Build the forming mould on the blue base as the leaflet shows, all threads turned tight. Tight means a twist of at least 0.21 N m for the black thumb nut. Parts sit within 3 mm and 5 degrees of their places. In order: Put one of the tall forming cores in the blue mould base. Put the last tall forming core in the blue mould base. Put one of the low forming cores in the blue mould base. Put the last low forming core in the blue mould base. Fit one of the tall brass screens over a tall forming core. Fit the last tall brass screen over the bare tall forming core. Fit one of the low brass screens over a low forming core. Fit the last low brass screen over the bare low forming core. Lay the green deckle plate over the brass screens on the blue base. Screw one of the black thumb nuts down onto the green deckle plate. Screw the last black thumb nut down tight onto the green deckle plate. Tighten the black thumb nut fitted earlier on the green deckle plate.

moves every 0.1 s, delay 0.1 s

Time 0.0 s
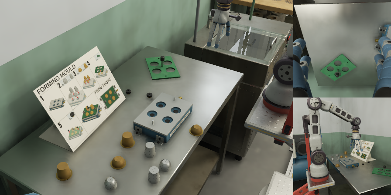C536 R586672602501600499448500414126t518426647i518574647m482574647r482426647e657573551

hold
B500502500
B500509500
B500519500
B500529500
B500539500
B500547500
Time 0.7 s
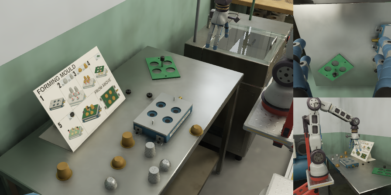C536 R582672595500600499448500414126t518426647i518574647m482574647r482426647e651573542

B500555500
B500561501
B500566501
B500570501
B501573500
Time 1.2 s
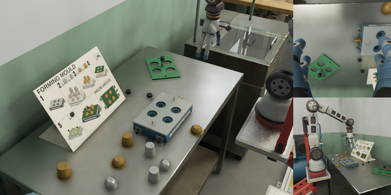C536 R566672569500600499448500414126t518426647i518574647m482574647r482426647e635573515

B501575500
B500575500
B500574500
B500572500
B500569501
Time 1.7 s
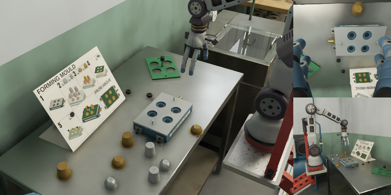C536 R547672537501600499448500414126t518426647i518574647m482574647r482426647e616573483

B500564501
B501557500
B501550500
B500542500
B500533500
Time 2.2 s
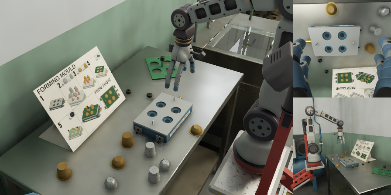C536 R532672514501600499449500414126t518426647i518574647m482574647r482426647e603573463

B500523500
B500514500
hold
hold
hold
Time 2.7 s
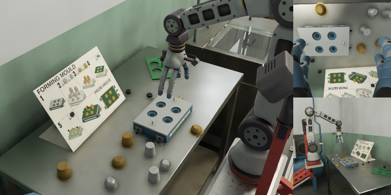C536 R527672504501600499449500414126t518426647i518574647m482574647r482426647e598573454

hold
hold
R497507497t500503500i500498500m500498500r500502500
R494514494t500506500i500494500m500494500r500506500
R491521491t500509500i500491500m500491500r500509500
R489523489t500510500i500489500m500489500r500511500
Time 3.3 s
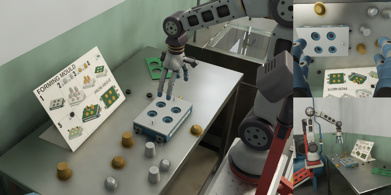C536 R525675503501600499448500414123t518431647i518570647m482570647r482430647e596573455

R488525488t500509500i500489500m500489500r500511500
R489525488t500507500i500489500m500489500r500511500
R489525489t500506500i500489500m500489500r500511500
R489524489t500505500i500489500m500489500r500511500
R489525489t500506500i500489500m500489500r500511500
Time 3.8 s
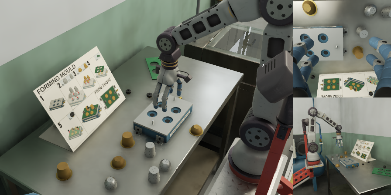C536 R520688497501600500448500414094t518443647i518553647m482553647r482447647e588573459

R489524489t500507500i500489500m500489500r500511500
R489525489t500508500i500489500m500489500r500511500
R489525489500500501500t500509500i500489500m500489500r500511500
R489525489t500509500i500490500m500490500r500510500
R489524489t500509500i500495500m500495500r500505500
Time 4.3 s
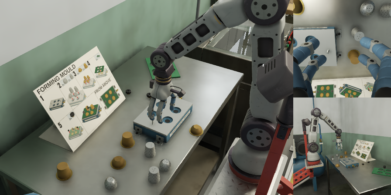C536 R515699492501600500449500414070t518453647i518539647m482539647r482461647e580575462

R489524489t500509500i500496500m500496500r500504500
R488524489t500505500
R488525489t500505500
R489525489t500502499i500496499m500496499r500504499
R489525489t500507499i500490498m500490498r500510498
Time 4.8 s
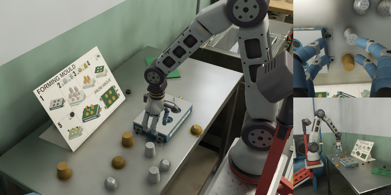C536 R509711486500600500448500414052t518464647i518532647m482532647r482468647e568578465

R489524489t500503500i500500499m500500499r500500499
R490521491i500503500m500503500r500497500
R492516493
R496509496
hold
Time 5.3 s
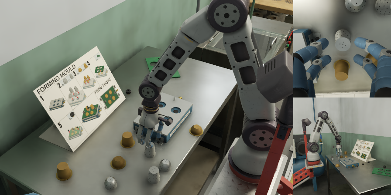C536 R504723481500600500448500414047t518468647i518531646m482531646r482469646e556582466

hold
R500500500
hold
R500505500
R501512501
R501519501t500504499i500497500m500497500r500503500
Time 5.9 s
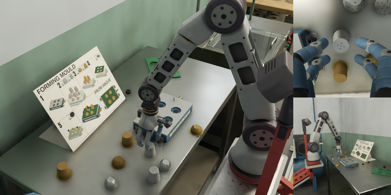C536 R504726481500600500448500414047t518468647i518532646m482532646r482468646e554583467

R501524501t500503499
R500524501t500506499i500492499m500492499r500508499
R501520500t500502500i500499500m500499500r500501500
R501512500t500504501i500497501m500497501r500503501
Rt500506501i500495501m500495501r500505501
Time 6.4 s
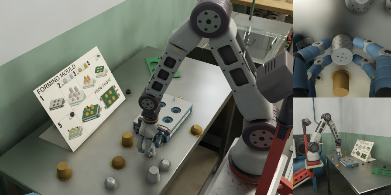C536 R505736481500600500448500414038t518474646i518527646m482527646r482473646e545588469

R500501500t500509500i500491500m500491500r500509500
Ri500488500m500488500r500512500
Rt500505500i500495500m500495500r500505500
Rt500501500i500499500m500499500r500501500
Rt500505498i500494497m500493497r500507497
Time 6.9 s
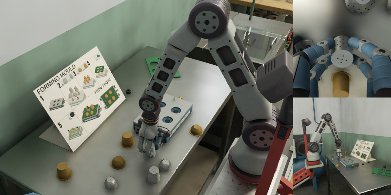C536 R505736481500600500448500414023t519481647i518520647m482521647r482480647e545588469

R500499500t500509497i500487495m500486495r500513495
R500491500t500512495i500483493m500482493r500517493
R500480501
R501467506i500485494
R503459513
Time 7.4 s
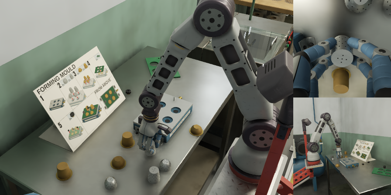C536 R505729482500600500449500414018t519483646i518517646m482518646r482482646e551585468

R506459528
R509466541
R511477552
R512485555
R512492558
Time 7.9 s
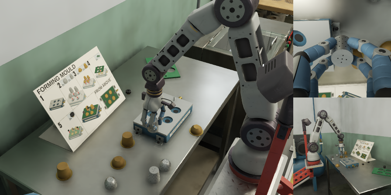C536 R509714502500600499448499414018t519484646i518517646m482518646r482482646e564580472

R513494558
R513495558
R513495558
R512497558
R512501556
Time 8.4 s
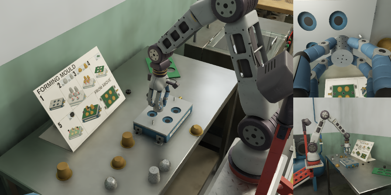C536 R514711531500600499449499414018t519484646i518517646m482518646r482482646e565583485

R510510550
R509518540
R505522523
R502520509
R500513501
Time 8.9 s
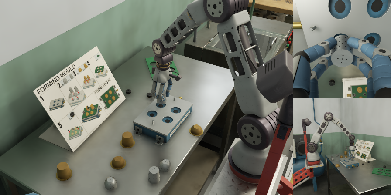C536 R517719548500600499449499414018t519484646i518517646m482518646r482482646e561590498

R500505500501500500500
hold
hold
hold
R499503501
R498506502
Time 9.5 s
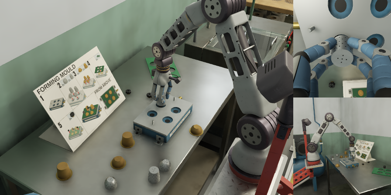C536 R517721548500600500449500414018t519484646i518517646m482518646r482482646e560590498

R499508502
R500506500
R500506500t499509497i501486495m501485495r501515495
R500505500i501486495m501485495r501515495
R500504500i501486495m501485495r501515495
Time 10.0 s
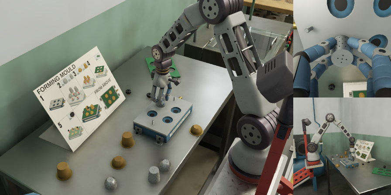C536 R517724549500600500449500414018t519483646i518517646m482518646r482482646e559592500

Ri501486495m501486494r501515494
Ri501486495m501486494r501515494
Ri501486495m501486494r501515494
Ri501486495m501486494r501515494
Rt499505499i501493498m501493498r501508498
Rt500499500i500499500m500499500r500500501
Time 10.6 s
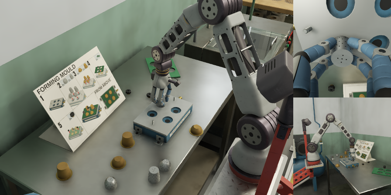C536 R517725549500600500449500414018t519483646i518517646m482518646r482482646e559592500

Ri500501500m500501500r500499500
hold
Rt500500499i500501499m500501499r500499499
Rt500499500i500501500m500501500
Rt500497500i500503500m500503500r500497500
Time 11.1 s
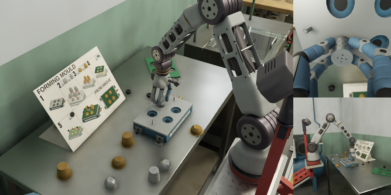C536 R517725549500600500449500414022t519481646i518519646m482520646r482480646e559592500

hold
Rt500497500
hold
R500495500t499496500i500503500m500503500r500497500
R500486500t499493500i500507500m500507500r500494500
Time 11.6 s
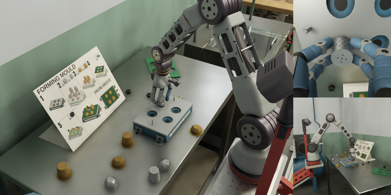C536 R517724549500600500449500414029t519477646i518523646m482523646r482477646e559592500

R499474497t499491500i500509500m500509500r500491500
R499465491
R497469477
R496485459
R494500445
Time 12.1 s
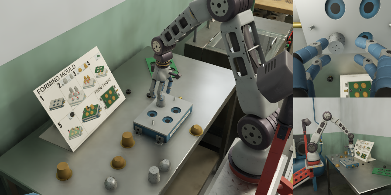C536 R516712540500600500448500414047t518468646i518531646m482532646r482468646e564585489

R494506441
R493507441
R493508441
R493508441
R494507441
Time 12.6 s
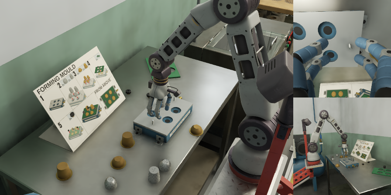C536 R514715510500600501448501414047t518468646i518531646m482532646r482468646e565580476

R494507441
R493507441
R493508441
R493507441
R494507441
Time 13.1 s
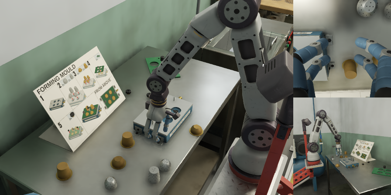C536 R511719480500600501448501414047t518468646i518531646m482532646r482468646e564579464

R493507441
R494507444
R494506448
R495505457
R496504467
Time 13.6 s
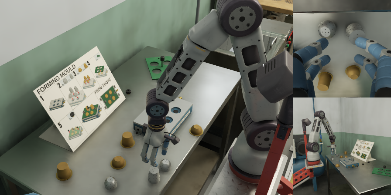C536 R509722454500600501449501414047t518468646i518531646m482532646r482468646e560580453

R497503480
hold
hold
hold
hold
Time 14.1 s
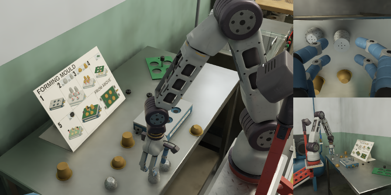C536 R509723449500600501448501414047t518468646i518531646m482532646r482468646e559580451

R500508501
R500517501t500501500i500499500m500499500r500501500
R499525501i500500501
R500526500t500503499i500495499m500494499r500506499
R500523500t500500501i500499500m500499500r500501500
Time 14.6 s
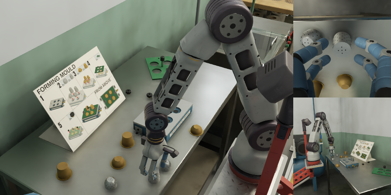C536 R508731449500600500448501414045t518469646i518531647m482531646r482469646e551584451

R500517500t500503500i500496500m500497500r500504500
R500509500t500506501i500495501m500495501r500505501
R500504500t500510500i500491500m500491500r500509500
Rt500511500i500489500m500489500r500511500
Rt500506500i500495500m500495500r500505500
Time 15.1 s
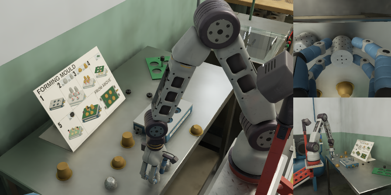C536 R508736449500600500449501414027t518479647i518522647m482522646r482478646e546586451

Rt500504499i500493498m500493498r500507498
Rt500507496i500488495m500488495r500512495
Rt500510496i500484494m500484494r500516494
R500495500i500486495
R500486500r500514495
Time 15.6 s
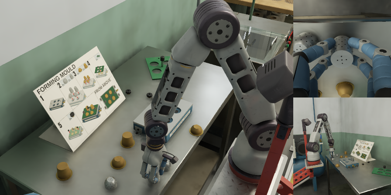C536 R508736449500600501449501414020t519482645i518518646m482518645r482481646e546586451

R500474505
R500465514
R500463528
R500469542
R500478552
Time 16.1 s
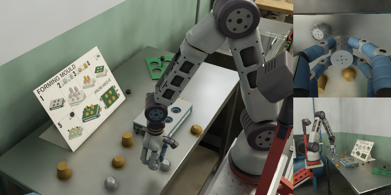C536 R508722456500600500449500414020t519482646i518518646m482518645r482481646e559580454

R500486557
R500490559
R500492559
R500493559
R500494559
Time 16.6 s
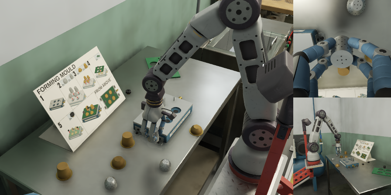C536 R508715488500600499449499414020t519482646i518518646m482518645r482481646e564579467

R501494560
R500493559
R500494559
R500497559
R501504555
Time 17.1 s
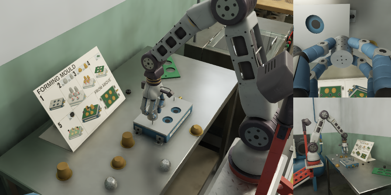C536 R507712518500600499449499414020t519482646i518518646m482518645r482481646e562582479

R500514547
R500520532
R499522516
R500516504
hold
